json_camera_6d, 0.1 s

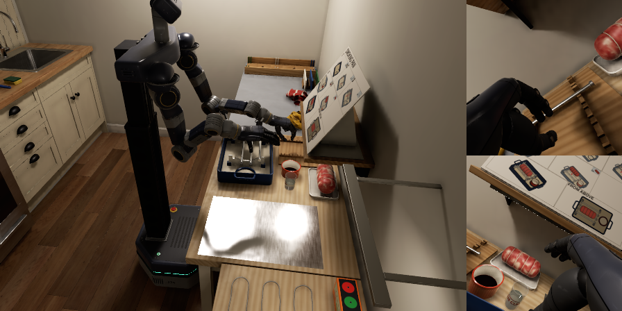R 125 -44 1351, 48 61 63, 87 -37 -32, 96, tips 15 -12 123, 21 106 124, 4 106 125, -13 107 122, -28 104 102. L 277 -86 1654, 40 78 49, -91 26 34, 19, tips 15 -30 124, 23 -64 125, 6 -64 125, -10 -40 66, -21 -39 59. Base. Camera 961, 1 -82 -57
{"right": {"position": [0.125, -0.044, 1.351], "rotation": [-0.040, -0.706, 0.707, 0.874, -0.368, -0.318], "gripper": 0.096, "thumb": [0.015, -0.012, 0.123], "index": [0.021, 0.106, 0.124], "middle": [0.004, 0.106, 0.125], "ring": [-0.013, 0.107, 0.122], "little": [-0.028, 0.104, 0.102]}, "left": {"position": [0.277, -0.086, 1.654], "rotation": [-0.133, 0.574, -0.808, -0.905, 0.261, 0.335], "gripper": 0.019, "thumb": [0.015, -0.030, 0.124], "index": [0.023, -0.064, 0.125], "middle": [0.006, -0.064, 0.125], "ring": [-0.010, -0.040, 0.066], "little": [-0.021, -0.039, 0.059]}, "base": [0.000, 0.000, 0.000]}

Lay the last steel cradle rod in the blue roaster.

{"right": {"position": [0.125, -0.043, 1.351], "rotation": [-0.040, -0.706, 0.707, 0.874, -0.368, -0.317], "gripper": 0.096, "thumb": [0.015, -0.012, 0.123], "index": [0.021, 0.106, 0.124], "middle": [0.004, 0.106, 0.125], "ring": [-0.013, 0.107, 0.122], "little": [-0.028, 0.104, 0.102]}, "left": {"position": [0.326, -0.074, 1.661], "rotation": [-0.132, 0.571, -0.810, -0.904, 0.267, 0.335], "gripper": 0.018, "thumb": [0.015, -0.030, 0.124], "index": [0.023, -0.064, 0.125], "middle": [0.006, -0.064, 0.125], "ring": [-0.010, -0.040, 0.066], "little": [-0.021, -0.039, 0.059]}, "base": [0.000, 0.000, 0.000]}
